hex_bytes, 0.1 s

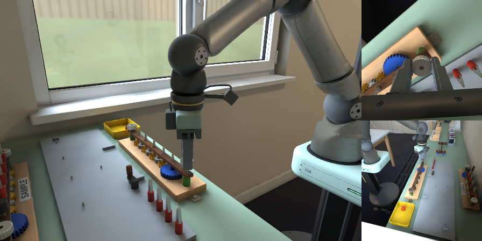R 14 262 485, 0 100 0, 4 0 -100, 28. Camera 1143, 0 33 94, 100 0 0

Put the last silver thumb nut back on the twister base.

7FB800816800800800FEE
